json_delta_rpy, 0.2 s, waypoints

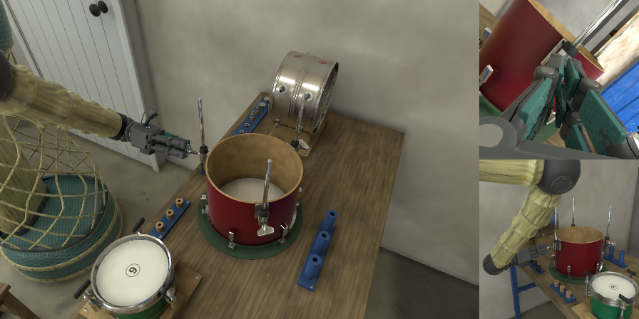R 754 -302 936, 91 -41 -1, -36 -83 43, 5. Base. Camera 904 -971 1556, 2 71 -70, 100 0 2

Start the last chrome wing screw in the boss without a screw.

{"arm": {"position": {"x": 3.4, "y": -2.1, "z": 0.6}, "grip": 0.00}}
